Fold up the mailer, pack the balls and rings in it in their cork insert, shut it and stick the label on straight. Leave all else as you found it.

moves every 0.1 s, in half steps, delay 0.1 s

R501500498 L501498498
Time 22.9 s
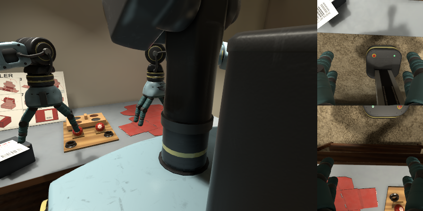C518 R499557389500600500415500447112t519434631i519566631m481566631r481434631e576507381 L424557358500600500585500553112t519566631i519434631m481434631r481566631e403516286

R501496498 L501496498
R501488498e497488501 L501488498e499488502
R501474498e499476502 L501476498e499476502
R501462498e499462502 L503462499e499462502
R503452499e498454499 L503450499e501454503
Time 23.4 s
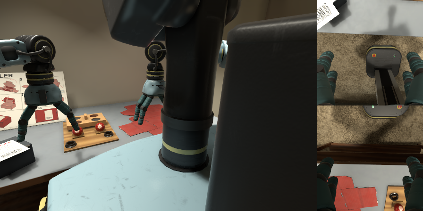C518 R499555389500600500415500447112t519434631i519566631m481566631r481434631e575505381 L424555358500600500585500553112t519566631i519434631m481434631r481566631e403514286

R503440499e499450497 L503440499e503448503
R501440498e498450499 L501438498e503448503
R501444498e498450499 L501444498e501450503
R501448498e497450501 L501450498e499452502
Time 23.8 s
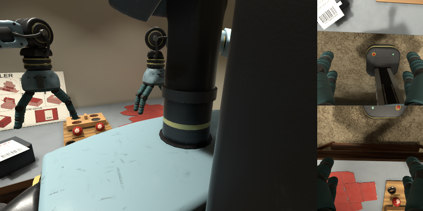C518 R500545389500600500415500447112t519434631i519566631m481566631r481434631e575496380 L424545358500600500585500553112t519566631i519434631m481434631r481566631e404506286

R501450498e497450501 L501450498e499450502
R501448498e497450501 L501448498e499450502
R503452499e499450502 L501450498e499450502
R503450499e499450502 L503450499e499450502
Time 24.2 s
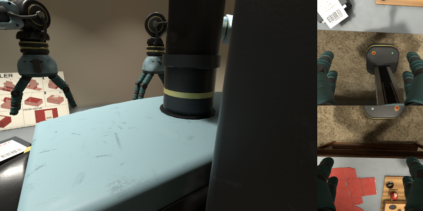C518 R499536389500600500415500447112t519434631i519566631m481566631r481434631e575487380 L424536358500600500585500553112t519566631i519434631m481434631r481566631e404496286

R503450499e499450502 L503450499e499450502
R501448498e497450501 L501450498e500450500
R501450498e498450499 L501450498e500450500
R501448498e498450499 L501448498e502450501
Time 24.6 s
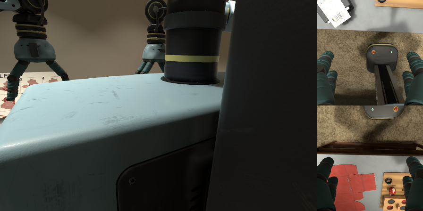C518 R500527389500600500415500447112t519434631i519566631m481566631r481434631e575478381 L424527359500600500585500553112t519566631i519434631m481434631r481566631e404487286

R501450498e498452499 L503450499e499452502
R501450498e497452501 L503450497e499452502
R501452498e499452502 L501452496e499452502
R503452499e499452502 L501450498e499452502
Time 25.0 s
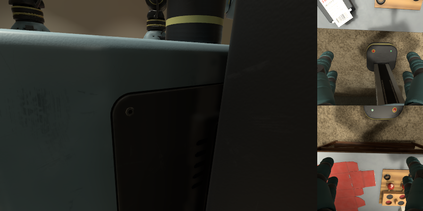C518 R499518389500600500415500447112t519434631i519566631m481566631r481434631e575469380 L424518359500600500585500553112t519566631i519434631m481434631r481566631e404478286

R503456497e499452502 L501454498e499452502
R503464497e499454502 L501464498e497456501
R501476498e499468504 L501478498e497470501
R501488498
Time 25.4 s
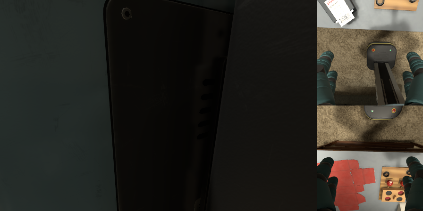C518 R500510389500600500415500447112t519434631i519566631m481566631r481434631e576460380 L424510358500600500585500553112t519566631i519434631m481434631r481566631e404470286

hold
hold
L503496499
hold
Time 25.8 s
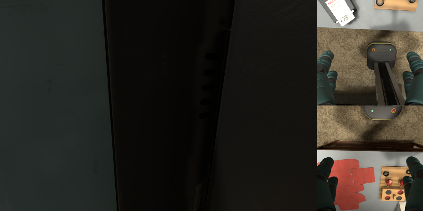C518 R499509389500600500415500447112t519434631i519566631m481566631r481434631e576458381 L424509359500600500585500553112t519566631i519434631m481434631r481566631e403468286

hold
B500499500
B501494501
B503487503
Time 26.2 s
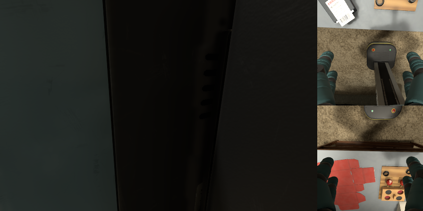C518 R500508389500600500415500447112t519434631i519566631m481566631r481434631e576458381 L424509359500600500585500553112t519566631i519434631m481434631r481566631e403468286

B505479504
B507472505
B509465506
B510458508
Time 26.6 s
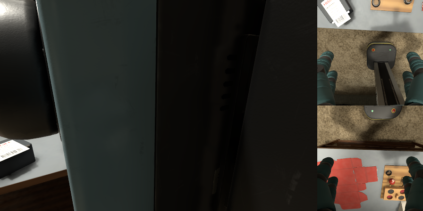C518 R504508394500600500416500447112t519434631i519566631m481566631r481434631e581458387 L429509363500600500584500554112t519566631i519434631m481434631r481566631e409468291

B511452509
B513447510
B514442511
B515438512
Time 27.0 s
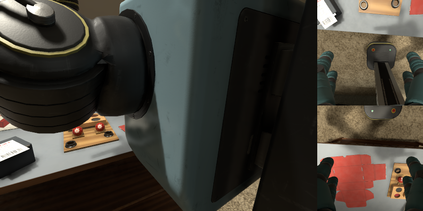C518 R516508409500600500417500444112t519434631i519566631m481566631r481434631e592458404 L442509376500600500583500556112t519566631i519434631m481434631r481566631e424468303

B515435512
B516433512
B516432513
B517431513
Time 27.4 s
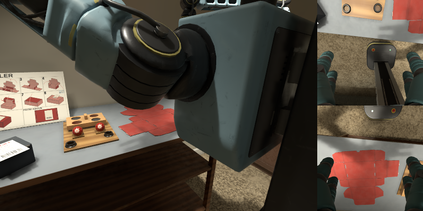C518 R532508429500600500419500441112t519434631i519566631m481566631r481434631e608458427 L459509394500600500581500559112t519566631i519434631m481434631r481566631e443468320

B517432513
B516433512
B515435512
B515438512
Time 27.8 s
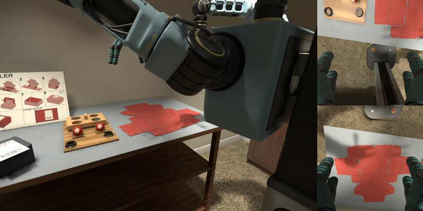C518 R548508452500600500421500438112t519434631i519566631m481566631r481434631e624458452 L476509413500600500579500562112t519566631i519434631m481434631r481566631e463468339

B514442511
B513446510
B512452509
B510458508
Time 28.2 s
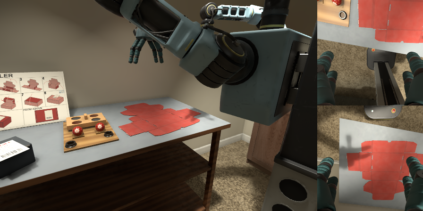C518 R561508471500600500423500436112t519434631i519566631m481566631r481434631e637458474 L491509431500600500576500564112t519566631i519434631m481434631r481566631e480468356

B508464507
B507471505
B505478504
B503486503
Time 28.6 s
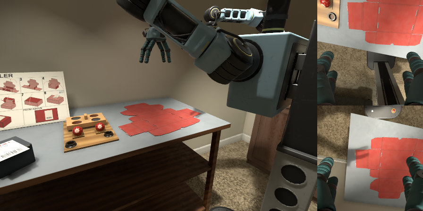C518 R569508484500600500425500434112t519434631i519566631m481566631r481434631e644458489 L499509442500600500575500566112t519566631i519434631m481434631r481566631e490468367

B502493501
hold
hold
hold
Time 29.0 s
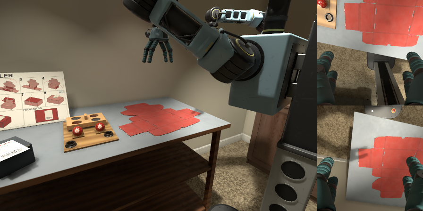C518 R570508487500600500425500434112t519434631i519566631m481566631r481434631e646458492 L501509445500600500575500566112t519566631i519434631m481434631r481566631e493468370

hold
hold
R500540500493500508500t500509500i500491500m500491500r500509500 L499522496494472500500t500490500i500510500m500510500r500490500
R496580501487502515500t500512500i500488500m500488500r500512500 L497546491487444502500t500488500i500512500m500512500r500488500
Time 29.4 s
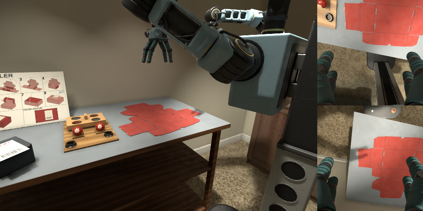C518 R570508487500600500425500434112t519434631i519566631m481566631r481434631e646458492 L501509444500600500575500566112t519566631i519434631m481434631r481566631e493468370

R493608502482502522500t500511500 L495562490482424503500t500489500i500512500m500512500r500488500
R495612503482504522500t500511499i500490499m500490499r500510499 L495566490482420503500t500489500i500511500m500511500r500489500
R496614501482502523500t500511500i500489500m500489500r500511500 L496566488482418503500t500489500i500511500m500511500r500489500e499504516
R494614500482502523500t500511500i500489500m500489500r500511500 L496566486483418501500t500489500i500511500m500511500r500489500e499504516
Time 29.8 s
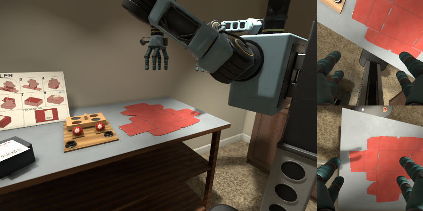C518 R568525487490599491425486435091t519447631i519554631m481554631r481446631e651467498 L500518443501600491543508590090t519553631i519447631m481447631r481553631e492469372

R494614498482502523500t500512500i500488500m500488500r500512500 L494564485483418501500t500489500i500511500m500511500r500489500e499506516
R494614500482504523500t500512500i500489500m500489500r500511500e524580531 L494564487482420503500t500489500i500511500m500511500r500489500
R494614500482504523500t500512500i500489500m500489500r500511500e522594530 L494566487480420502500t500489500i500511500m500511500r500489500
R495614503482502523500t500512500i500488500m500488500r500512500e521600526 L494566487482420503500t500488500i500511500m500511500r500489500
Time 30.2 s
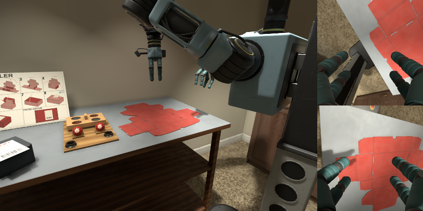C518 R567546487476595480427468439063t519462631i519541631m481541631r481459631e655478504 L499530441508598482493519598064t519539631i519459631m481459631r481541631e492470374

R497614501482502522500t500512500i500488500m500488500r500512500e522592518 L494564487482418503500t500488500i500512500m500512500r500488500e482534509
R497614501484502522500t500512500i500488500m500488500r500512500 L492564485483418501500t500487500i500512500m500512500r500488500e479542501
R498616499484504524500t500513500i500487500m500487500r500513500e513578506 L491564482487420494500t500487500i500513500m500513500r500487500e471556486
R497610501484504522500t500506500i500487500m500487500r500513500e507572504 L490566480494420487500i500513499m500513499r500487499e470558469
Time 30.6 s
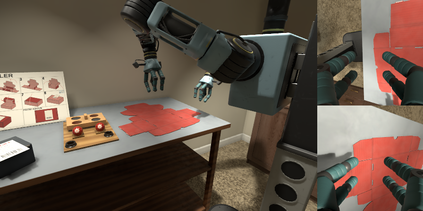C518 R565566487463588469432452445036t519476631i519528631m481528631r481472631e658495508 L498542439518596477447529579037t519525632i519472632m481472632r481529632e489475376

R500576500489504515500t500506500i500492500m500492500r500508500 L489566477497420482500t500494499i500506499m500506499r500492499e469566452
R502536501i500494500m500494500r500506500 L489564477497420482500t500496500i500506500m500506500r500494500e476560446
Rt500504499i500496499m500496499r500504499 L490564478499418483500t500497499i500503499m500503499r500498499e481556441
Rt500508497i500489496m500489496r500511496 L492564479499418483500t500493497i500511496m500511496r500490496e486556439
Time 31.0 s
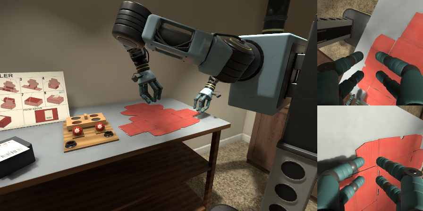C518 R565581487454581463436441450017t519484631i519517631m481517631r481483631e660504508 L496554436536592487418538543017t519515631i519482631m481482631r481517631e484486368

Rt500501500i500498500m500498500r500502500 L494566481500418481500t500497499i500503499m500503499r500496499e491554436
L493566483500420481500t500494498i500510497m500510497r500490497e497548440
L494566485499420483500t500502501i500499501m500499501r500501501e502548437
L496566488497420482500t500497499i500506498m500506498r500495498e505548439
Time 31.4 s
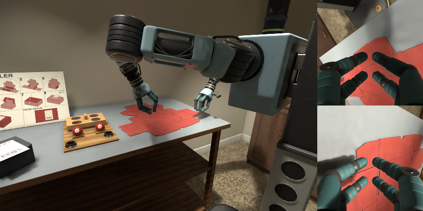C518 R565581487454581464436441450008t519488631i519512630m481512630r481488630e660504508 L495566433548587508413548498006t519510629i519489629m481489629r481511629e482495357

Ri500501500m500501500r500499500 L497566489497420482500t500505502i500495503m500495503r500505503
L499562489499424483500i500496502m500496502r500504502
L501542492499446489500
hold
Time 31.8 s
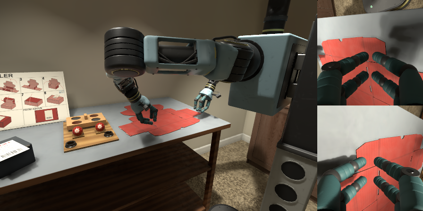C518 R565581487454581464436441450011t519487631i519514631m481514631r481486631e660504508 L494578432548582531430557457007t519512631i519489630m481489630r481511630e484503346

hold
L502500501
hold
hold
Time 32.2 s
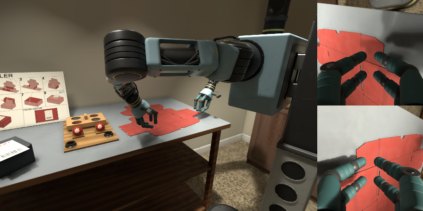C518 R565581487454581464436441450011t519487631i519514631m481514631r481486631e660504508 L494581431546581536437558449011t519514631i519487631m481487631r481513631e484504343

hold
L503498497
R501498496
hold
hold
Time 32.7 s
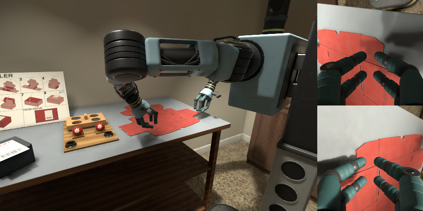C518 R565581487454581464436441450011t519487631i519514631m481514631r481486631e660504508 L494581431546581536436558449011t519514631i519487631m481487631r481513631e484504343

hold
R503516499 L501516498
R503534499 L500532500
R502546501 L500546500503500499500
R500546500 L499546502
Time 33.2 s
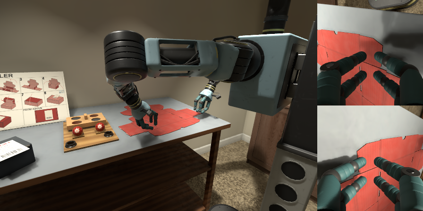C518 R565584487454581464436441450011t519487631i519514631m481514631r481486631e659505508 L494584431546581536436558449011t519514631i519487631m481487631r481513631e484505344

R501540498 L502540501
R499530496 L506530502
R494516492 L511516506
R489506490 L514506509
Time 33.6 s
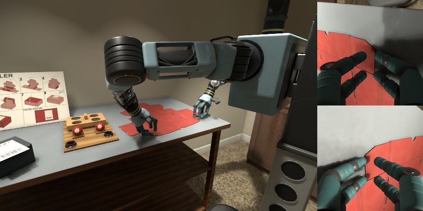C518 R564591487454581463436441450011t519487631i519514631m481514631r481486631e656508509 L494591432547580537437559450011t519514631i519487631m481487631r481513631e483507347

R487500487 L516500509
R489498490 L514498509
R494494492 L511494506
R496490494 L509490505
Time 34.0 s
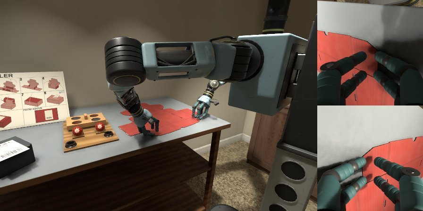C518 R562592485454581464436441450012t519486631i519514631m481514631r481486631e654508510 L496592433546581537437559450012t519515631i519487631m481487631r481514631e483507349

R497486495 L508486502
R497482495t500503499 L506482502t500497499
R496478494t500504499r500503499 L508476502500500500500t500496499r500496499
R494474492502500501500r500504499 L509472505499500502500t500495499
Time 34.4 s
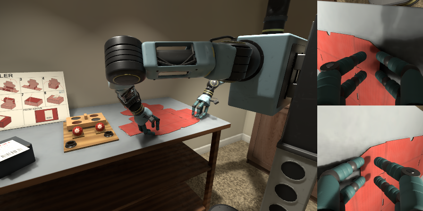C518 R562590485454581464436442450015t519483632i519514631m481514631r481484632e654507510 L497590434546581537436559450014t519517632i519487631m481487631r481517632e483507348

R490468491503500497500t500505498 L512468508496500505500r500495499
R485464487507500492500t500506498r500505499e475468505 L518466510493500508500t500494498e498488506
R480462483508500488500r500505499 L523464514490500511500t500494498r500495499e498492508
R475464479511500487500t500506498r500505499 L528464518490500511500t500494498r500495499
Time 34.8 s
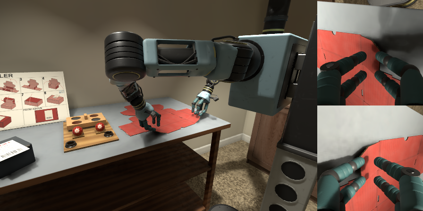C518 R561585484456583466435445449014t519484631i519514631m481514631r481484631e653504510 L498585435543583534435555448013t519516632i519487631m481487631r481516632e483504348

R473466474511500487500 L530468523489500513500
R469472473510500489500 L534472524490500511500r500496499
R467476472507498492500t500500501 L536476526493500508500t500501500r500497499
R471482474t500497501 L534482524t500503501
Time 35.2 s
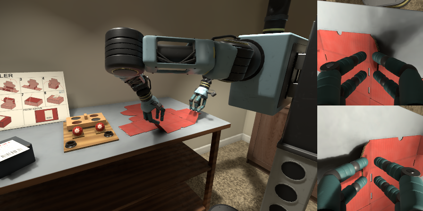C518 R557579481464589472430454445008t519490630i519514631m481514631r481487631e644497511 L502579438536589529430546445008t519510630i519487631m481487631r481513631e483502351

R479488480 L524488516r500499500
R494494492t500497501r500500501 L509492505t500503501r500500501
R515488507496500505500t500497501r500498501 L489486488503502497500t500503501r500502501
R534482524496500507500r500497501 L469482473506500494500r500503501
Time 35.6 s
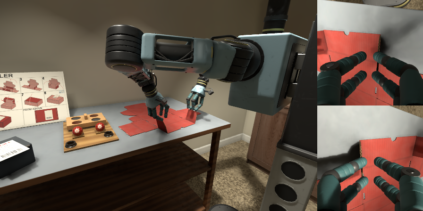C518 R552576478466590473430456444011t519487630i519514631m481514631r481489630e639495511 L506576441534590527430544444010t519513631i519487631m481487631r481511630e482500354

R558496542t500499500 L445496455
R574520556497500503500r500498500 L431520442t500499500
R574544556t500501500 L429544441t500499500
R565554551e559542488 L438554450
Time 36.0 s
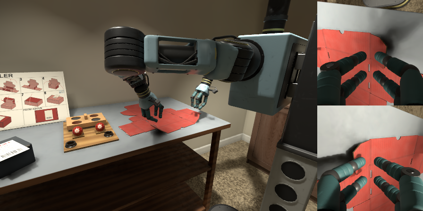C518 R561576484463588471431453445012t519485631i519514631m481514631r481487631e651498510 L498576434537588530431547445012t519514631i519487631m481487631r481513631e484502346

R540540532 L462540469
R520520515 L482520484
hold
hold
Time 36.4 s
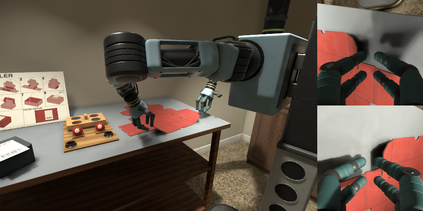C518 R569583491463588470431452445012t519486631i519514631m481514631r481486631e660503508 L489583428537588530431548445011t519514631i519487631m481487631r481513631e485505342

hold
hold
Re506520500
Re512540496 Le496496505
Re515550492
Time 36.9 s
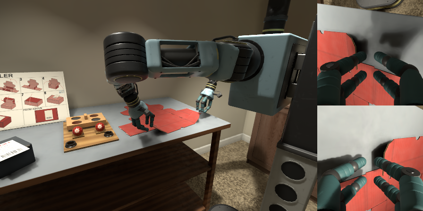C518 R569583491463588470431452445012t519486631i519514631m481514631r481486631e660504508 L489583428537588530431547445011t519514631i519487631m481487631r481513631e485505342

Re516552490
Re514550490
Re510550489
Re511552487
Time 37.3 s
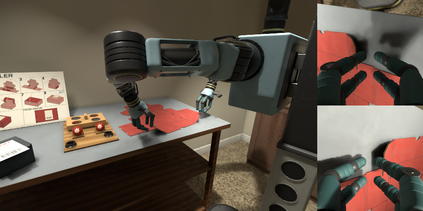C518 R569583491463588470431453445012t519486631i519514631m481514631r481486631e663513506 L489583428537588530431547445011t519514631i519487631m481487631r481513631e485504343

Re509550486
R501500498e507550485
Re506550483
Re504554480
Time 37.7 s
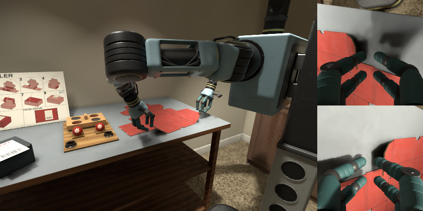C518 R569583491463588470431453445012t519486631i519514631m481514631r481486631e665522504 L489583428537588530431547445011t519514631i519487631m481487631r481513631e485505342

Re502560475
Re499564472
R499520497503502499500e494560475 L504520501499502502500
R494548494 L509546505
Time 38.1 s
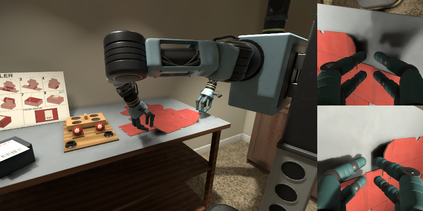C518 R569583491463588470431452445012t519486631i519514631m481514631r481486631e666532500 L489583428537588530431547445011t519514631i519487631m481487631r481513631e485504343

R487552487 L515550511
R480530483503500499500 L520530515499500502500
R479502480503500497500 L524502516497500503500
R479482480506500496500 L524482516496500505500
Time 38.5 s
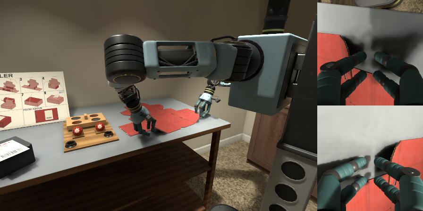C518 R567591489464589471430454445012t519486631i519514631m481514631r481486631e663539497 L491590430537589529430546445011t519514631i519487631m481487631r481513631e483506347

R475472479506500494500 L526472517496500507500
R470470475507500492500 L531472521493500508500
R464474469508500490500 L537476527492500510500
R459480465509500490500 L544480533492500510500m500498501e493476548
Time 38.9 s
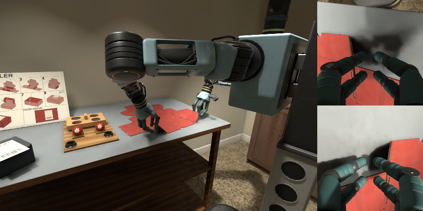C518 R563587486467591474429458444011t519486631i519513631m481513631r481486631e657541498 L496587433533591526428542444010t519514631i519487631m481487631r481513631e483504349

R454484462510500489500 L549484537491500514500i500498501
R450492459511500485500i500502501 L553490538489500515500
R450496460514500482500m500502501 L552496540486500518500m500498501
R454502462517500480500 L549502537486500518500i500499500
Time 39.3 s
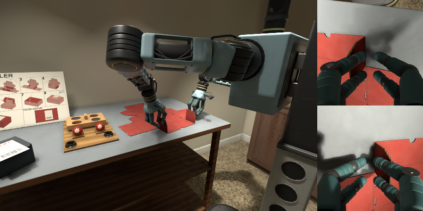C518 R555584479474594480426467442011t519486631i519513631m481513631r481486631e644544499 L504584439525595520426533442011t519514631i519486631m481487631r481513631e482499359

R459510464517500480500m500501500 L546510534485500520500
R464518467514500482500 L541518528486500518500m500498500
R471524474514500483500 L534524524486500518500
R476528477513500485500 L527528519488500517500
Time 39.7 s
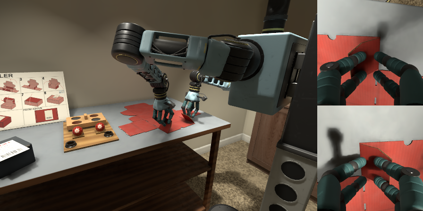C518 R547586473487598489423483439011t519486631i519514631m481514631r481486631e627546497 L511586445514598511423518439012t519514631i519486631m481486631r481513631e482496375

R482528484510500489500i500502501 L521528513492500512500i500500501e517498558
R489526488506500494500 L516526509496500507500i500500501
R494520492 L510518503i500501500
R499510496 Li500499500m500501500
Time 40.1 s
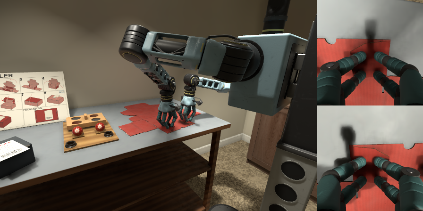C518 R543591470494600496422493438012t519486631i519514631m481514631r481486631e619547494 L515591448506600505421507439011t519514631i519487631m481485631r481513631e485496386

R513488506496500507500 L492486491504500493500
R527464519489500515500i500503501 L475462479511500485500
R547452536482500523500 L455450464518500477500
R563456546477500530500 L443458450525500470500
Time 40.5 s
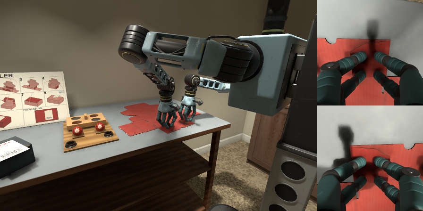C518 R544589471491599493422488438012t519486631i519515632m481514631r481486631e622547495 L514589447509599507422512439011t519514631i519486631m481486631r481513631e484496382

R555456537498502525500 L453456457524500491500e491518381
R532444519530504512500i500499499 L475446473518496527500e500496429
R501438496554506501500 L505440497514494555500e503484490
R481442481566508497500 L523444514512492567500e500494534
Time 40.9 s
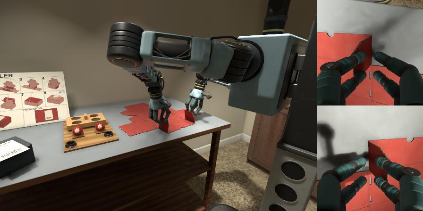C518 R553581478476597492424477439013t519486631i519515632m481514631r481486631e638544500 L506580440514597521423524441012t519514631i519486631m481486631r481513631e482497360

R479460480554506497500i500499500 L525460519510492552500e499502548
R487478487 L517476514507496530500e500504534
R497492495511502499500
hold
